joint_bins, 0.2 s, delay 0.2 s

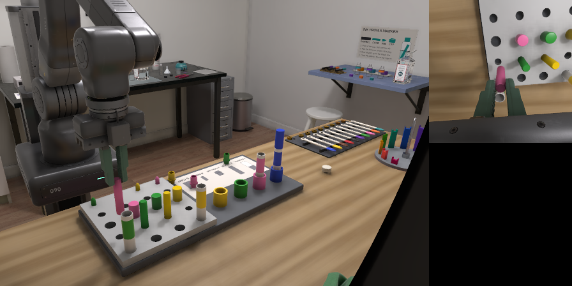R joints -8 29 92 0 59 5, 511 -7 167, 0 0 -100, -5 100 0, 14. Torso joints 436. Camera 1061 -174 464, -75 53 -39, 57 82 1

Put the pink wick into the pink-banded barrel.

108 126 122 128 136 148 29 128
